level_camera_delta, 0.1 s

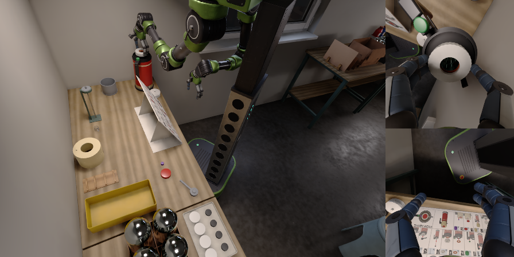R 100 872 1113, 0 100 0, 64 0 -77, 92, tips 0 -55 146, 12 54 147, -12 54 147. L -278 736 1354, 0 100 0, -69 0 73, 80, tips 0 50 145, 12 -48 147, -12 -48 147. Base. Camera 1041, 8 74 67, 99 -11 0

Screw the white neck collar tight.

R500500500500500500501t500500500i500500500m500500500 L500501500500459500507t500504500i500497500m500497500 B500500500
